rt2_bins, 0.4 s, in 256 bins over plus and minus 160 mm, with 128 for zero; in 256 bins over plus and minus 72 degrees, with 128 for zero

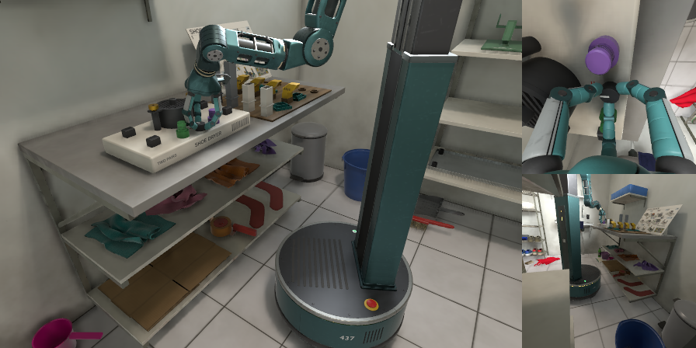R 478 105 869, 18 3 -98, -47 88 -6, 24, tips 0 -19 151, 18 10 151, -18 10 151. Base. Camera 204 947 1199, 10 -86 -50, -99 -10 -2

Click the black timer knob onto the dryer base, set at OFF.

0 128 128 129 128 128 128 213 128 104 142 158 145 151 99 143 150 128 128 128
